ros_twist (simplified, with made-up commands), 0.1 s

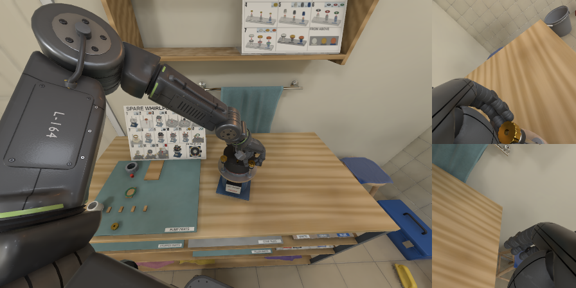R 419 -385 382, 0 0 -100, 100 0 0, 81, tips 13 -10 103, 18 89 104, 3 90 105, -11 90 102, -24 88 86. L 490 6 225, 0 1 -100, -57 82 1, 25, tips 13 -20 104, 20 -58 105, 5 -58 105, -8 -34 55, -18 -33 50. Base. Head 18 42. Camera 133 24 617, 71 23 -67, 31 -95 0

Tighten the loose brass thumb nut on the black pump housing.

right_twist: {linear: {x: 0.000, y: 0.000, z: 0.000}, angular: {x: 0.00, y: 0.00, z: 0.00}}
right_gripper: {position: 0.081}
right_thumb: {thumb_x: 0.000, thumb_y: 0.000, thumb_z: 0.000}
right_index: {index_x: 0.000, index_y: 0.000, index_z: 0.000}
right_middle: {middle_x: 0.000, middle_y: 0.000, middle_z: 0.000}
right_ring: {ring_x: 0.000, ring_y: 0.000, ring_z: 0.000}
right_little: {little_x: 0.000, little_y: 0.000, little_z: 0.000}
left_twist: {linear: {x: 0.000, y: 0.000, z: 0.000}, angular: {x: 0.00, y: 0.00, z: 0.00}}
left_gripper: {position: 0.016}
left_thumb: {thumb_x: -0.001, thumb_y: -0.024, thumb_z: 0.000}
left_index: {index_x: 0.000, index_y: 0.020, index_z: 0.000}
left_middle: {middle_x: 0.000, middle_y: 0.025, middle_z: 0.000}
left_ring: {ring_x: 0.000, ring_y: 0.000, ring_z: 0.000}
left_little: {little_x: 0.000, little_y: 0.000, little_z: 0.000}
cmd_vel: {linear: {x: 0.000, y: 0.000}, angular: {z: 0.00}}
head: {pan: 0.00, tilt: 0.00}
